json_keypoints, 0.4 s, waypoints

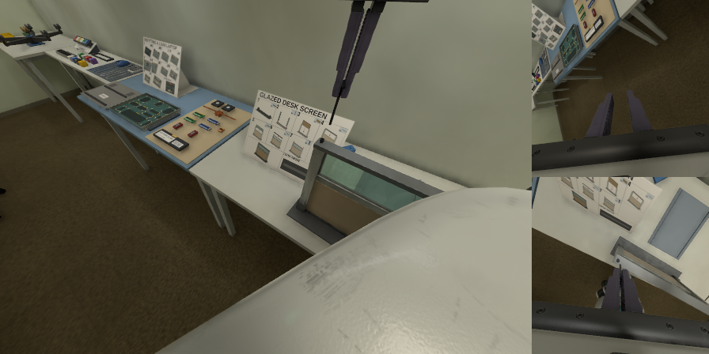R 370 -319 438, 0 0 -100, -71 -71 0, 4. L 440 376 358, 64 -12 -76, -76 -20 -61, 27. Base. Head -28 50. Camera 138 -36 584, 57 -30 -77, -47 -88 0
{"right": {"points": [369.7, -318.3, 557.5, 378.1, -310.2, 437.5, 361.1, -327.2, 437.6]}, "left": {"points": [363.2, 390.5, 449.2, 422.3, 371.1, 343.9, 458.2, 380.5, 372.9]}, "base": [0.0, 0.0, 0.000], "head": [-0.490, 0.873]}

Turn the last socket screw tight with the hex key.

{"right": {"points": [370.5, -316.9, 551.5, 377.5, -310.3, 431.5, 363.2, -324.5, 431.5]}, "left": {"points": [363.3, 390.5, 449.1, 422.4, 371.1, 343.8, 458.4, 380.5, 372.8]}, "base": [0.1, 0.0, 0.000], "head": [-0.487, 0.873]}
